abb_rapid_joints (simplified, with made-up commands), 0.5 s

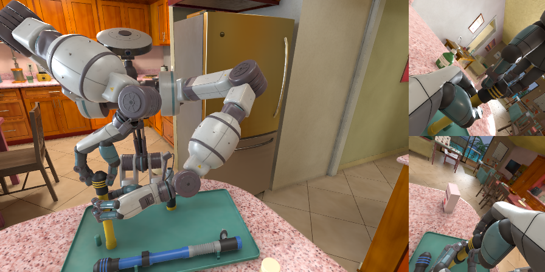R joints 140 6 -128 89 120 -103 166, 649 -26 242, 2 -6 -100, -24 -97 6, 32, tips 21 30 153, 29 82 154, 5 83 154. L joints -55 144 38 104 61 36 113, 643 -34 165, -42 -88 -22, -90 43 1, 5, tips 21 -46 151, 29 -70 153, 6 -71 154. Torso joints 541. Camera 1204 165 585, -91 17 -38, 17 98 2
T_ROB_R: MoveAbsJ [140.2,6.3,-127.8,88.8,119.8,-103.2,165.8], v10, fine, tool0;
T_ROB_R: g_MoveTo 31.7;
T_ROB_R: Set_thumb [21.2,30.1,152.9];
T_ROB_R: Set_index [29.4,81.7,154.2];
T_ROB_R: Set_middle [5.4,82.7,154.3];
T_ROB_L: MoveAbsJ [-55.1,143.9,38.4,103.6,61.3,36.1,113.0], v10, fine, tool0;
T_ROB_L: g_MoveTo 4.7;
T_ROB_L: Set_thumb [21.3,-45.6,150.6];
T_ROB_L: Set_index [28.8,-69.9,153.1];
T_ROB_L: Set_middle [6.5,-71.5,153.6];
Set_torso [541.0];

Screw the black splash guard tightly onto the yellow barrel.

T_ROB_R: MoveAbsJ [140.2,6.0,-128.1,88.6,119.8,-104.0,165.3], v10, fine, tool0;
T_ROB_R: g_MoveTo 17.2;
T_ROB_R: Set_thumb [22.8,61.1,143.5];
T_ROB_R: Set_index [29.1,62.0,147.3];
T_ROB_R: Set_middle [6.3,71.7,149.6];
T_ROB_L: MoveAbsJ [-55.8,143.4,38.3,102.7,61.1,38.2,114.1], v20, fine, tool0;
T_ROB_L: g_MoveTo 55.0;
T_ROB_L: Set_thumb [21.3,-20.8,152.9];
T_ROB_L: Set_index [30.2,-92.5,154.1];
T_ROB_L: Set_middle [5.4,-95.7,153.9];
